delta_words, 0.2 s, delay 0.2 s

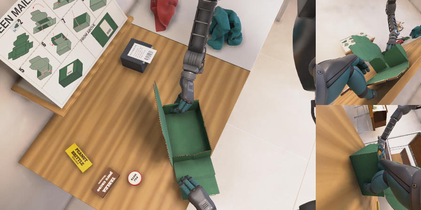R 32 1104 500, -61 71 -35, 31 -18 -93, 5, tips 18 42 123, 21 62 124, 4 62 124, -12 61 121. L 77 1086 170, -39 76 52, 47 65 -60, 58, tips 15 -10 124, 21 -83 125, 4 -83 125, -12 -84 122. Base. Camera 1138, -4 91 42, 100 4 0

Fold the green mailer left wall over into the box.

R right 6 down 10 tipaway 9 tipleft 6 close 5t502529485i499487495m500494497r501496499 L right 2 up 53 away 35 tipaway 5 cw 11 tipleft 3 open 1t500500500i500500500m500500500r500500500 B500500500
